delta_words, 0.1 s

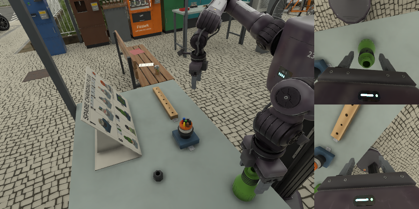R 159 434 711, 0 100 0, 46 0 89, 72. L 235 483 249, 0 100 0, 7 0 -100, 75. Base. Camera 583, -5 62 79, 100 9 0

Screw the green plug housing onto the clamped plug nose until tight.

R right 0 L right 1 tipaway 0 close 40 B500500500
